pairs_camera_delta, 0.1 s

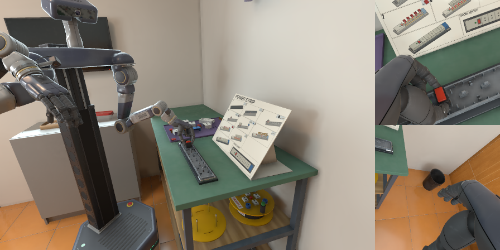R -368 -14 545, 7 94 33, 93 6 -35, 96, tips 15 -12 123, 21 106 124, 4 106 125, -13 107 122, -28 104 102. L 4 91 972, 20 98 -6, -96 18 -20, 14, tips 15 -27 124, 15 -66 125, 6 -45 63, -10 -43 56, -22 -42 51. Base. Camera 454, -6 -94 -33

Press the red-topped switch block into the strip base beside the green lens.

R: position x=+0 y=+0 z=+0 thumb thumb_x=+0 thumb_y=+0 thumb_z=+0 | L: position x=+0 y=+3 z=+2 rotation rx=+0.9 ry=+0.1 rz=+0.1 grip=-13 thumb thumb_x=+2 thumb_y=-20 thumb_z=-6 index index_x=+3 index_y=+19 index_z=-6 middle middle_x=+0 middle_y=+0 middle_z=+0 ring ring_x=+0 ring_y=+1 ring_z=+1 little little_x=+1 little_y=+1 little_z=+1 | base forward=+0 left=+0 turn_left=+0.0
